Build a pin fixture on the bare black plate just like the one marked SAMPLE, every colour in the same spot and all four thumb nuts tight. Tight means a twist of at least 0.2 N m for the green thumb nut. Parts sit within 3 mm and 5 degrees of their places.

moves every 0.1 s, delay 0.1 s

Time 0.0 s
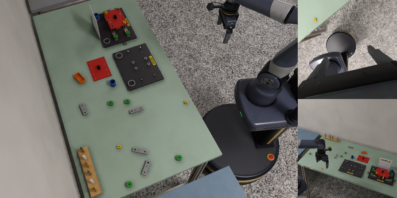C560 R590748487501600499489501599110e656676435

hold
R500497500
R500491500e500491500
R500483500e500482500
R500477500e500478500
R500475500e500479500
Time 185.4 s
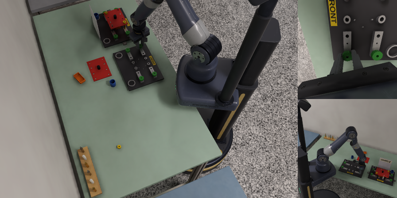C560 R491819526501600500422500437025e519683504

R500499500500524501500
R500499500500544500500
R500499500500552500500
R500499500500554500500
R500499500500555500500
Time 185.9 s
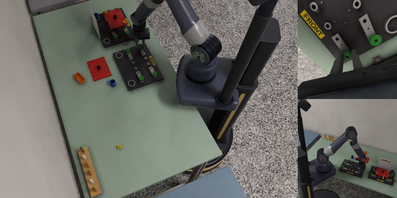C560 R491819526501600500400501497025e519683504

R500499500500556500500
R500499500500555500500
R500499499500554501500
R500499499500555501500
R500499499500555500500
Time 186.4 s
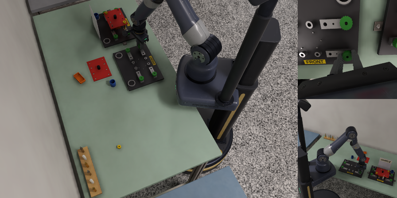C560 R491819526500600500448501585025e519683504

R500499500500555500500
R500499500500556501500
R500499499500555501500
R500500499500555500500
R500499499499555500500
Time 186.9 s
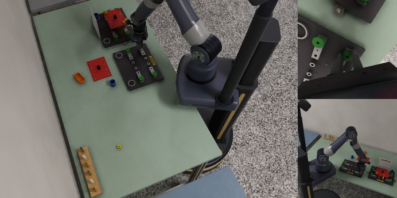C560 R491819526501600500548500588025e519683504

R500499499500555501500
R500499499500554501500
R500500499500555500500
R500500499499556500500
R500500499499554501500
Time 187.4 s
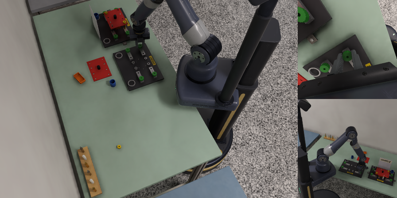C560 R491820526501600500600499503025e519683504

R500499499500554501500
R500499499500555500500
R500499499500555500500
R500500499500555500500
R500500499500554500500
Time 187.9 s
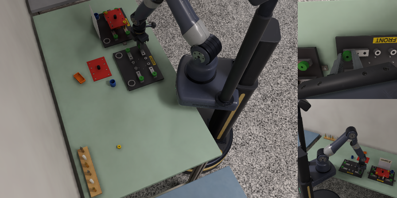C560 R491820526501600499553499415025e519684504

R500500499500555500500
R500500499500555500500
R500499499500551500500
R500499499500532500500
R500499499500511500500
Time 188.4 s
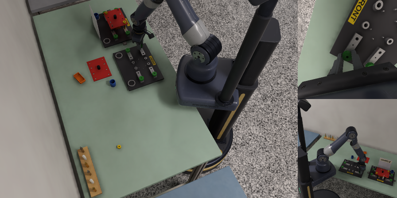C560 R491820526501600499457500410025e519684504

hold
hold
R500499500500500501510
R500499500500500501508
hold
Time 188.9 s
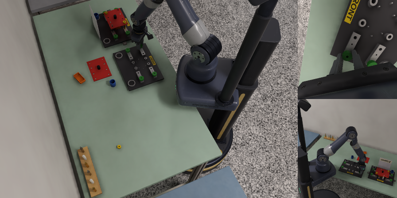C560 R490819526500600500455500411033e519683504

R501500499
R501500499500487500500
R501500499500465500500
R500500500500450500500
R500500500500445500500
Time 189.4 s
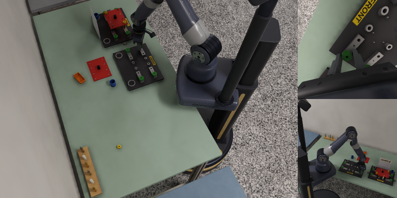C560 R491820526500600499489499401033e519683504

R501499500500446500500
R501499500500445500500
R501499500500445500500
R500500500500445500500
R500500499500446500500
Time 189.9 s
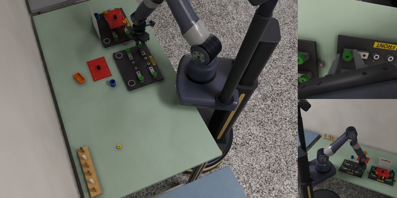C560 R491819526501600499580499440033e519683504

R501500499500445500500
R501499500500445500500
R501499500500445500500
R500499500500446500500
R500500500500445501500
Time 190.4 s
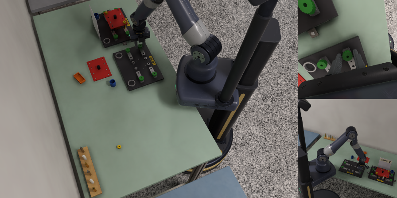C560 R491820526501600499592499539033e519684504

R500500500500444501500
R501500500500446500500
R501499500501446500500
R501499500501445500500
R501499499500445500500
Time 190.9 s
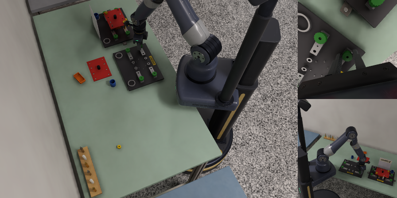C560 R491819526500600500502500600033e519683504

R500500499500445500500
R500500500500445500500
R501500500500445500500
R501499500500444500500
R501499500501445500500
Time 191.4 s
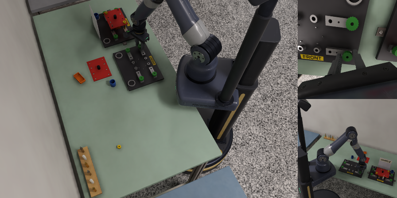C560 R491820526500600499415501552033e519684504

R500499500501445500500
R500500500500445500500
R501500500500446500500
R501500500500445500500
R500499499500457500500
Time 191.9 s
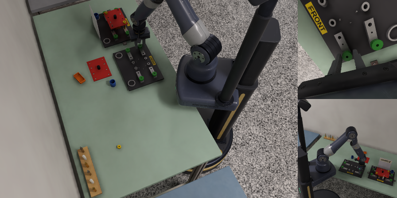C560 R491820526501600499412500452033e519684504

R500499499500480500500
hold
R501500500
R501500500500500501487
hold
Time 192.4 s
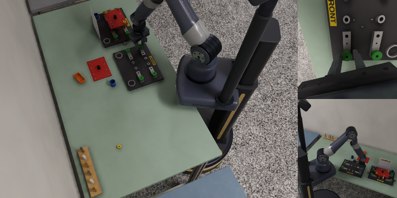C560 R490820526500600499422500437032e519684504

hold
hold
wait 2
R500499500500513500500
R500499500500535500500
R500499500500549500500
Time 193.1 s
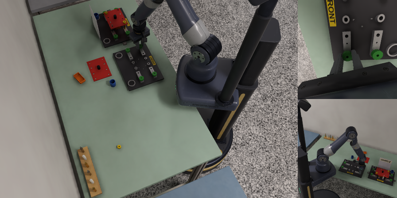C560 R491820526500600499417500444025e519683504

R500499500500554500500
R500499500500555500500
R500499500500555500500
R500499500500555500500
R500499500500554500500
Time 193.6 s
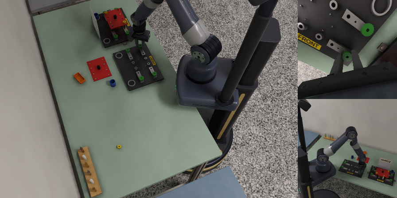C560 R491820526501600500408501539025e519684504

R500499500500555500500
R500499500500555500500
R500499500500555501500
R500499500500555501500
R500499500500555500500
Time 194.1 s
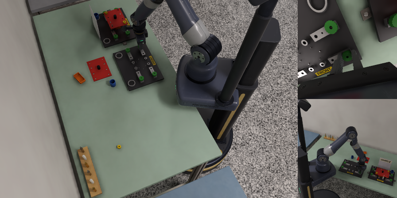C560 R491820526501600500487500599025e519684504

R500499499500556500500
R500499499500555501500
R500499499500554501500
R500499500499555500500
R500499499499555500500
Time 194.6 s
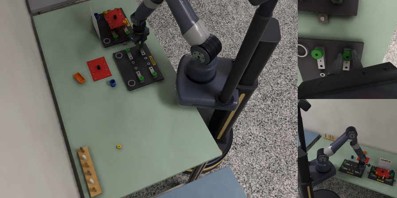C560 R491820526501600500579500561025e519684504

R500499499500555501500
R500499499500555501500
R500499499500555500500
R500499499500555500500
R500499499500555500500
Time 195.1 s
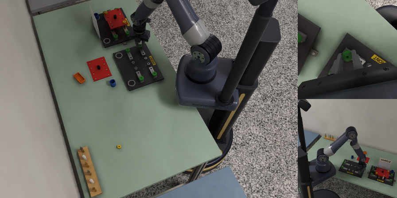C560 R491820526501600499588499453025e519684504

R500499500500555500500
R500499500500555500500
R500499500500556500500
R500499500500555500500
R500499499500555500500
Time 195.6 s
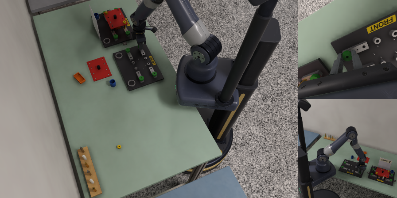C560 R491820526501600499514499401025e519684504

R500499499500542500500
R500499500500520500500
hold
hold
R500499500500500501510
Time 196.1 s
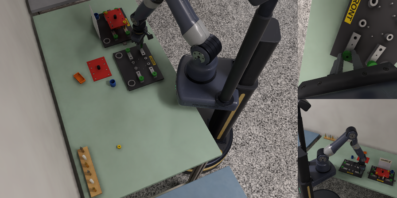C560 R491820526501600499456500410025e519684504

R500499500500500501508
R501500499
hold
R501500499500496500500
R501499500500477500500
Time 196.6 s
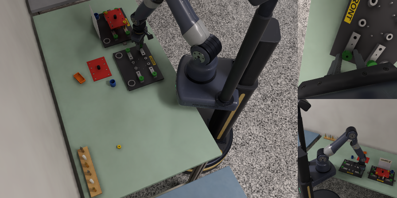C560 R490820526500600499456499410033e519684505

R501499500500456500500
R500500500501447500500
R500500499501445500500
R501500499500445500500
R501499500500445500500
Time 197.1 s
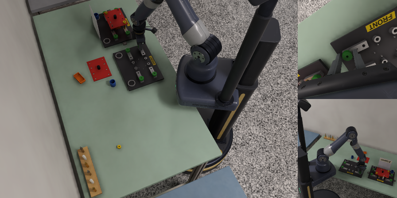C560 R490820526500600500530500405033e519684504

R501499500500445500500
R500499500500446500500
R500500500500446500500
R501500500500446500500
R501500500500444500500
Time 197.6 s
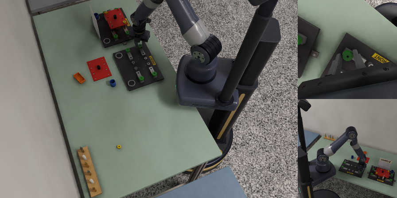C560 R490820526500600499599500487033e519684504

R501499500500444500500
R500499499500445500500
R500499499500446500500
R501500500500445500500
R501500500500445500500
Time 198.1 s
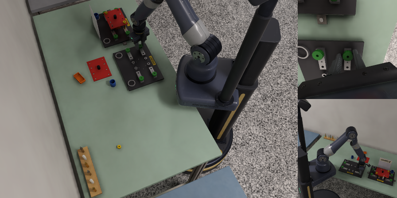C560 R490820526500600499569500573033e519684504

R501500500500445500500
R500499500500444500500
R500499500501446500500
R500499500501445500500
R501500499500445500500
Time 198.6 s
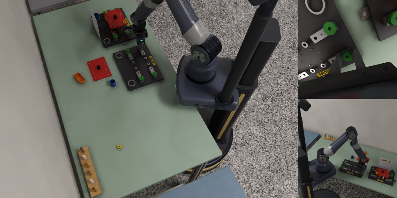C560 R490820526501600499471501596033e519684504

R501500500500445500500
R501500500500446500500
R501499500500445500500
R500499500500445500500
R500499499500445500500
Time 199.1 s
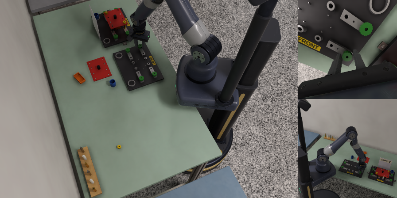C560 R491820526501600499403501524033e519684504

R501500499500446500500
R501500500500449500500
R501500500500468500500
R500499500500489500500
hold
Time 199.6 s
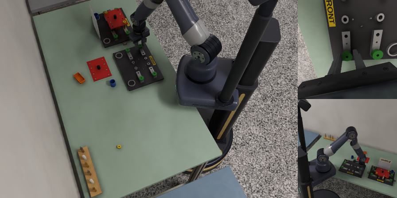C560 R491820526501600499422500438033e519684504

R501499500500500501487
R501500500
hold
hold
R500500499500504500500
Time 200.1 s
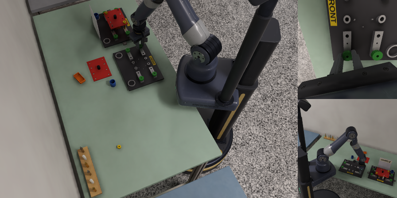C560 R491820526500600499422500437025e519684504

R500500499500524500500
R500500499500544500500
R500500499500554500500
R500500499500556500500
R500500499499555500500
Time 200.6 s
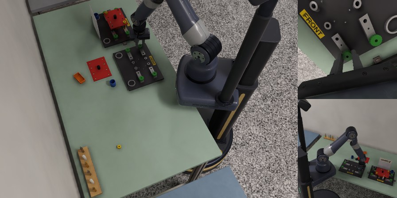C560 R491820526500600500400500497025e519684504

R500500499499556500500
R500500499500555500500
R500500499500555500500
R500500499500556500500
R500500499500556500500
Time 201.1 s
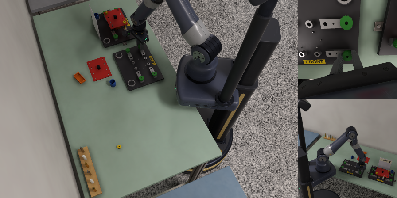C560 R491820526501600500457501590025e519684504

R500500499500555501500
R500500499500555501500
R500500499499556500500
R500500499499555500500
R500500500500555500500
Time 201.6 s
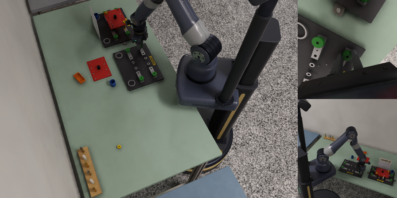C560 R491820526501600500547500588025e519684504

R500500500500555501500
R500500500500554501500
R500500499500555500500
R500500499500556500500
R500500499500555500500
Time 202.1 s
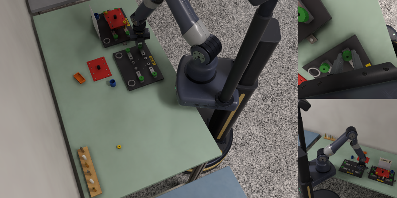C560 R491820526501600500600499503025e519684504

R500500500500555501500
R500500500500554501500
R500500500500554500500
R500500499500555500500
R500500499500556500500
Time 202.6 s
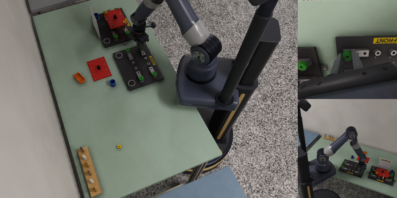C560 R491820526501600500553499415025e519684504

R500500499500555501500
R500500500500555501500
R500500500500552500500
R500500499500532500500
R500500499500511500500
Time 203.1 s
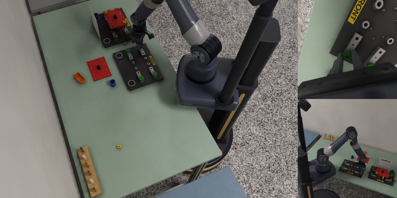C560 R491820526501600500459500409025e519684504

hold
hold
R500500499499499500510
R500500499499499500508
hold
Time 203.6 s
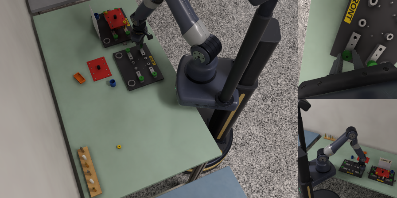C560 R490820526501600499455500411032e519684504

R501499500
R501499500500496500500
R501499500500477500500
R501500500500457500500
R501500500500449501500
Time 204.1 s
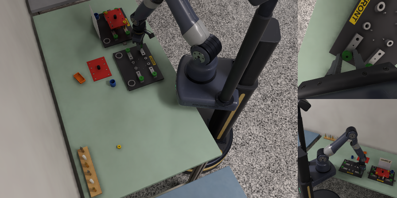C560 R490820526501600499478499402033e519684504

R500500500500447501500
R500499500501447500500
R501499499501447500500
R501499499500447500500
R501500500500447500500
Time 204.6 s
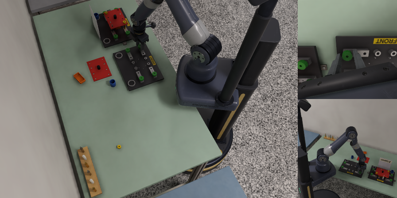C560 R491820526500600500571500430033e519684504

R500500500500447500500
R500500500500447500500
R500499500500446500500
R501499500500446500500
R501500500500447500500
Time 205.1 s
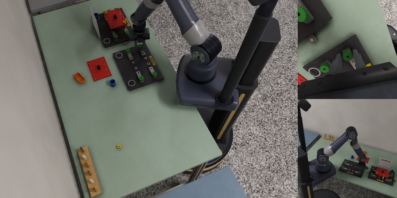C560 R490820526500600499597500523033e519684504

R501500500500450500500
R500499500500469500500
R500499499500489500500
hold
R501500500500500500482
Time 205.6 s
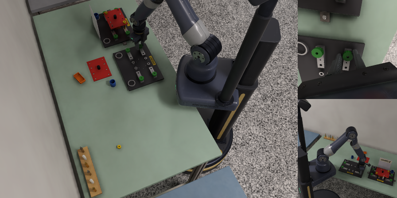C560 R490820526500600499569500573033e519684504

hold
hold
hold
R500499499500504500500
R500499499500523500500
